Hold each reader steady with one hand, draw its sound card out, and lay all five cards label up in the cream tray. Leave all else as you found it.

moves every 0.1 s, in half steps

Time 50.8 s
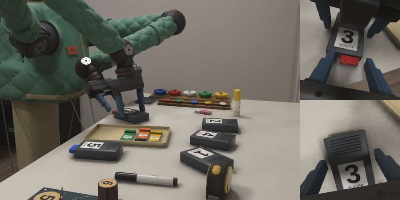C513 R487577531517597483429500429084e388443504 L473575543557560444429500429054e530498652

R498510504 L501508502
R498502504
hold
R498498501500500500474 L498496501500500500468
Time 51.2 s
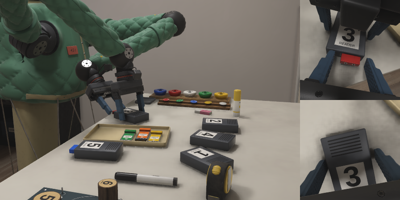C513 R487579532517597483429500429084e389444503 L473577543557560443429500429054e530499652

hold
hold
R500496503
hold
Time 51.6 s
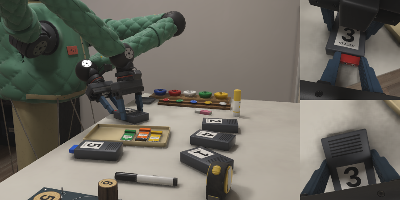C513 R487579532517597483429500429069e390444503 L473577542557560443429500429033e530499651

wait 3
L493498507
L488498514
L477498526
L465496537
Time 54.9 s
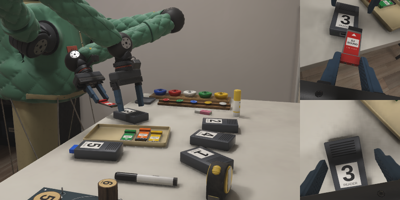C513 R486570526518597484432500426084e381442503 L459569552552561440424501435033e528495650

R479486400501478502500 L513484418498534501500
R473494382500474503500 L514494405497540500500
R471496371498474501500 L515498399497544500500
R470496370498472501500 L516496401500546500500
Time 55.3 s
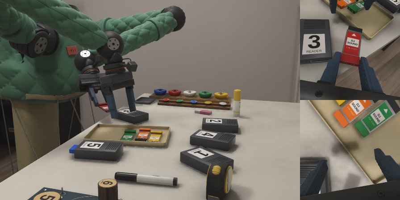C513 R481569501519597488447500415084e362452497 L461568532534560428409500458033e530494653

R470496370500472500500 L515496404500546500500
R468496371500472503500 L515496404498546501500
R468496371500472503500 L513496403498544501500
R470496370498472501500 L514496402498544501500
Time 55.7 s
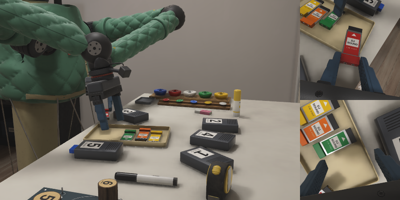C513 R475569475520598493465500406084e348467493 L464568512510561421401500488033e529493652

R471496376498474501500 L513500408498544501500
R473496389498476501500 L512504416498540501500
R480494419498482501500 L510510437497530500500
R484494450498488501500 L506520459497520500500
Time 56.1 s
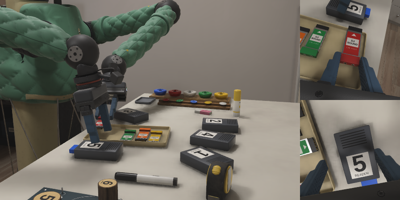C513 R470570454520598496480500402084e342477491 L467570496490560421401500512033e523487646

R492492479 L503532483500510500500
L501536494500504500500
R497494502500500500500 L498530501
L500520503500500500510
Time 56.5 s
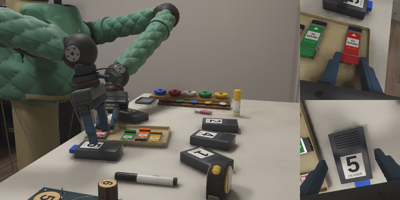C513 R470569452520598496481500402084e342478491 L467577494488560421401500515033e522491643

L498508504500500500506
hold
hold
hold
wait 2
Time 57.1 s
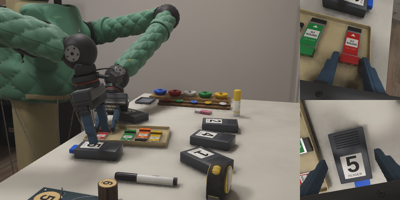C513 R470569452520598496481500402084e342478491 L467578494488560421401500515039e522492643

R500506503
R501516502
R503532500
R504542499
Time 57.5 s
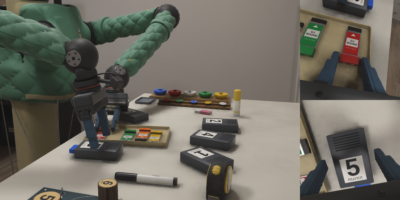C513 R470573452520598496481500402084e344478490 L467578494488560421401500515039e522492643

R503538500
R501524502
R498510504
R498500504
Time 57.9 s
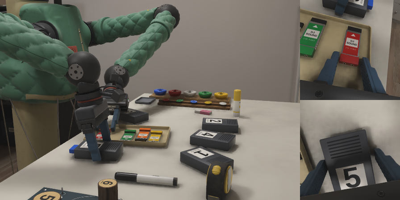C513 R471580452520598496481500402084e346480489 L467578494488560421401500515039e522492643

hold
R498494504499500498474
hold
hold
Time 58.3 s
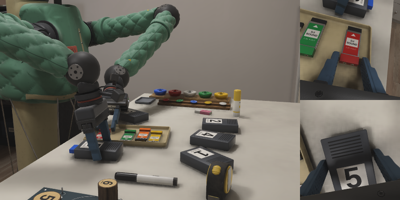C513 R471580452521598496481500402071e346480489 L467578494488560421401500515039e522492643

hold
hold
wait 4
R497486502 L500486503
R497476502 L500472503
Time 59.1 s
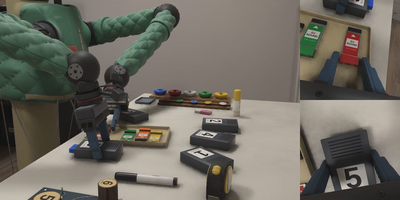C513 R471579452521598496481500402069e346480489 L467577494488560421401500515039e522492643

R498458504 L500450503500498500500
R499448506 L499432506500494500500e482450495
R505450514500504500500 L502424506500484500500e487460499
R510464525501508502500 L506428508501474502515e489472498
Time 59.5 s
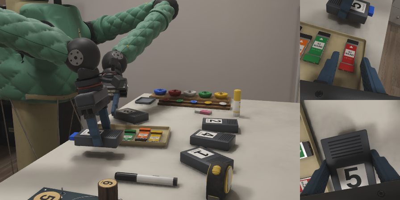C513 R472571453521598496479500402069e344477490 L468564495494560420400500508039e521483645

R519480541500512503500 L510442510503464500500e489488491
R525492553498516501500 L512462511503458500500e486500483
R530496564500518500500 L511480512503456500500
R530496564502518499500 L511494512503458500500
